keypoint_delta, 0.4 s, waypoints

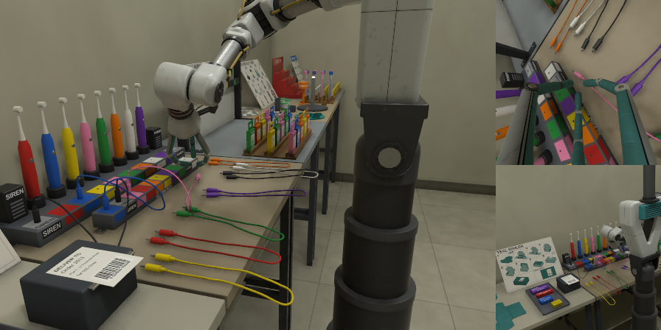R -156 315 1010, 0 79 61, 0 61 -79, 22, tips 0 -18 199, 15 9 199, -15 9 199. Base. Camera 391, 0 31 95, 100 1 0

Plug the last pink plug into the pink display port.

R505561550495497504497503497t500500500i500500500m500500500 B500500500
